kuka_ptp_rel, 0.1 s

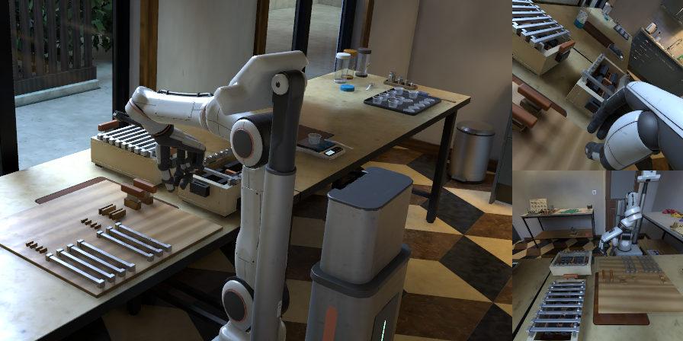R joints 14 -2 104 -65 86 61, 498 -249 130, -1 -3 -100, -1 -100 3, 14, tips 21 49 177, 34 84 177, 9 85 178, -14 58 92, -31 56 83. Torso joints 237. Base. Camera -575 1061 867, 49 -79 -38, -83 -55 8

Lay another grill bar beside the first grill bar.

PTP_REL {A1 -2.76, A2 -0.47, A3 1.48, A4 -0.59, A5 1.16, A6 2.37}
GRIP(13.8)
SET_little({little_x 0.7, little_y -1.0, little_z 0.3})
